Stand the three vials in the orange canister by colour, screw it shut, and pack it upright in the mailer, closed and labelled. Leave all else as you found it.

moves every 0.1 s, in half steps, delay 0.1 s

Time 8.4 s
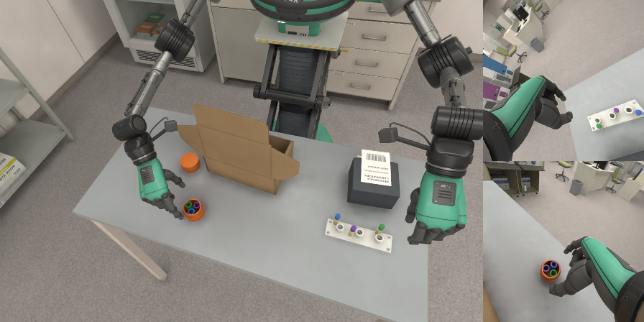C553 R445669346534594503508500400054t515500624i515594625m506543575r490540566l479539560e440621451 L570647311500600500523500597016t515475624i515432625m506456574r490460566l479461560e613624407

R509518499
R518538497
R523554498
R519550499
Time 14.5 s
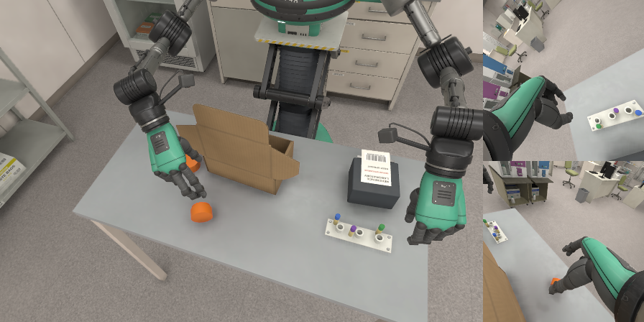C553 R464637343534594505515500401088t515496625i521599626m506599626r490540566l479539560e439612446 L570647311500600500523500597017t515476625i515431625m506456574r490460566l479461560e613624407

hold
hold
R487510507490478507500t500505501i501498500m500496500
R475524513481456514500t500509501m500490500
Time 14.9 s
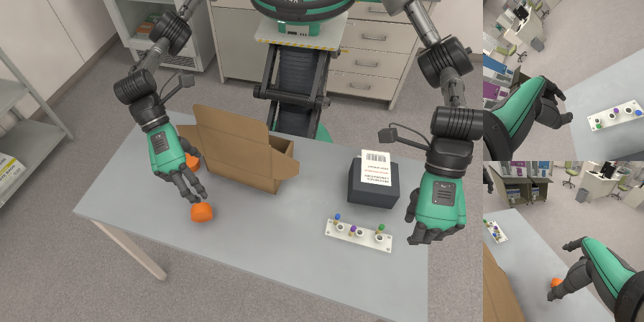C553 R464637343533594505515500401096t515488623i523602626m506606625r490540566l479539560e439612446 L570647311500600500523500597017t515476625i515431625m506456574r490460566l479461560e613624407

R467532519476444518500m500490500
R468530518476442518500t500506500m500495500
R471528518472444520500t500502500m500497500
R474528516470446519500i500504498
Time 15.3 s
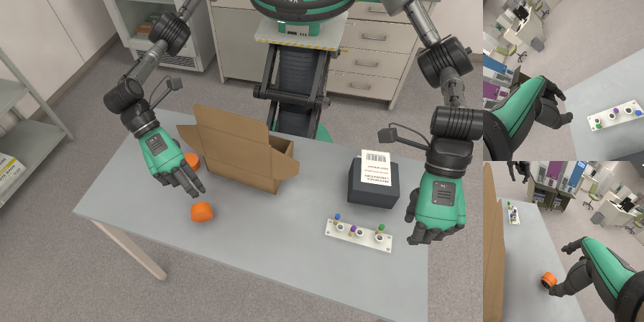C553 R457643346521598500552489415083t515498624i524595627m506597625r490540566l479539560e438614448 L570647311500600500523500597017t515476625i515431625m506456574r490460566l479461560e613624407

R477530516468448521500t500504501i500506498m500497500
R477528516466448522500t500510501i500504499m500496500r500500498l500500498
R482528516463450524500t499500500i500504498m501500500r500500501l500500499
R486526515460454524500t500497499i500503498m500501500r500500501l500499500
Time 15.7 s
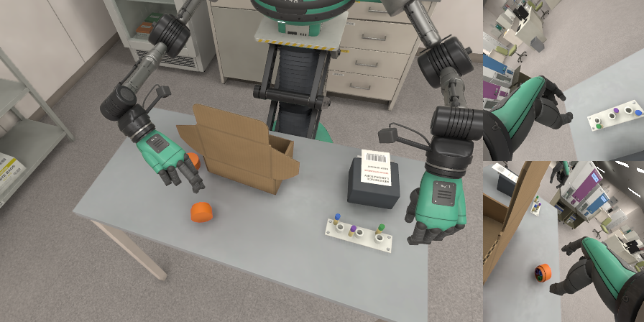C553 R452649349509598482580482443076t515504625i523597627m506593625r490540565l479539559e437616450 L570647311500600500523500597017t515476625i515431625m506456574r490460566l479461560e613624407

R493534515458456523500t500494499r500500501l500500501
R499540513456458522500
R505548511456458522500
R509554509454460521500
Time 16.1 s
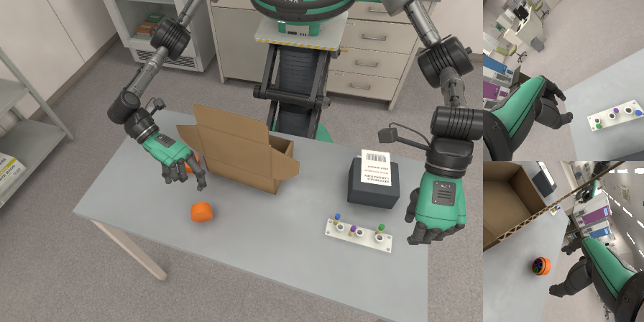C553 R451655351503590456595484475081t515499624i523595627m506595625r490540566l478539560e435622456 L570647311500600500523500597017t515476625i515431625m506456574r490460566l479461560e613624407

R511562509452460519500t500506501i500506498m500498500r500500499
R516568508451462518500t500500501i501507498m500501500r500500499
R519564506454466516500t500499500i501504498m500501500r499500500
R518558504462472512500r500500501
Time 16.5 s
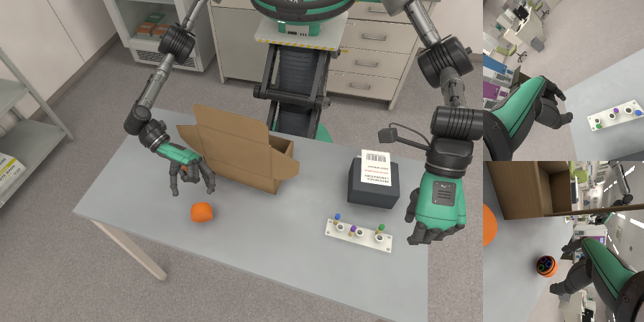C553 R454667351508572430600494505080t515501625i523598627m506594625r490540566l478539560e437631462 L570647311500600500523500597017t515476625i515431625m506456574r490460566l479461560e613624407

R511534502476482508500
Ri500503498
Ri500504498
Rt500503500i500507498m500499500
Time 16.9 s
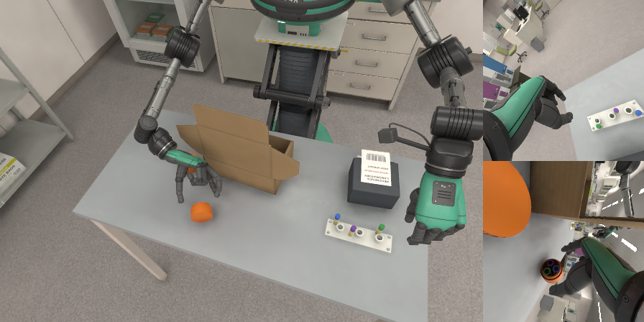C553 R456673351512561422599500516082t515498624i523595627m506595625r490540566l478539560e440635463 L570647311500600500523500597017t515476625i515431625m506456574r490460566l479461560e613624407

Rt500510501i500504499m500495500r500500498l501500498
R501508492t500516501i500499500m500492500r500500497l501500497
R506524474t500516501i500496501m500492500r500500497
R509532464t500492499i500499498m500504500r500500501l500500501
R508530467
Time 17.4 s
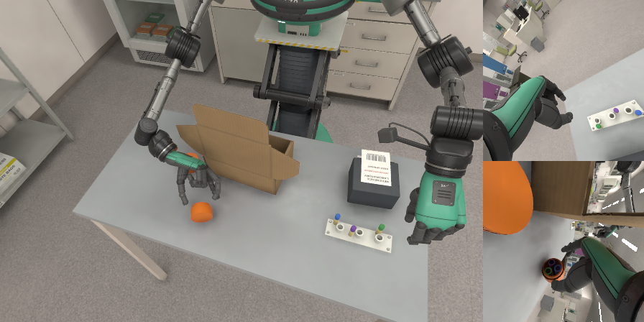C553 R456675349512561422599500516064t515512625i523593628m506588625r490540564l479539557e442634461 L570647311500600500523500597017t515476625i515431625m506456574r490460566l479461560e613624407

R505520479
R503508490l500500501
Rt500498500
hold
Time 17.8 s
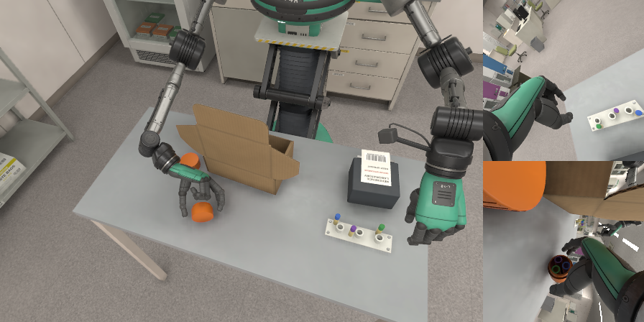C553 R458679344513561422599500516081t515499624i523595625m506595625r490540566l479539559e446631454 L570647311500600500523500597017t515476625i515431625m506456574r490460566l479461560e613624407

hold
Rt500504500i500496500m500497500
Rt500505500i500494500m500495500
Rt500505500i500494500m500495500
Rt500505500i500494500m500495500
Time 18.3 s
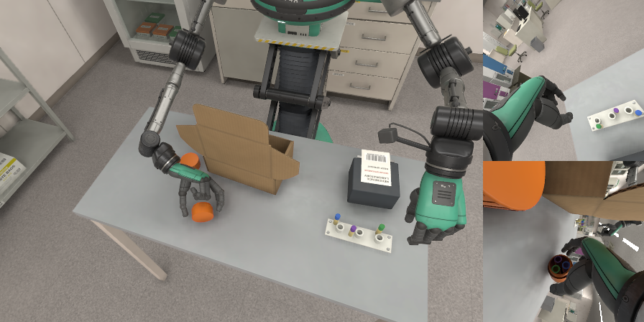C553 R457679344512561422599500516074t515502624i523591625m506592625r490540566l479539559e446631454 L570647311500600500523500597017t515476625i515431625m506456574r490460566l479461560e613624407

Rt500505500i500494500m500495500
Rt500505500i500494500m500495500
Rt500505500i500494500m500495500
Rt500505500i500494500m500495500
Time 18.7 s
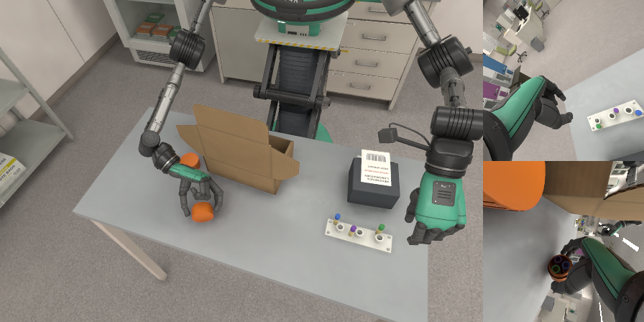C553 R457679344512561422599500516062t515507624i523584625m506586625r490540566l479539559e446631454 L570647311500600500523500597017t515476625i515431625m506456574r490460566l479461560e613624407

Rt500504500i501495500m500495500
Rt500504500i500495500m500495500
Rt500499500i500501500m500495500
Ri500501500m500495500
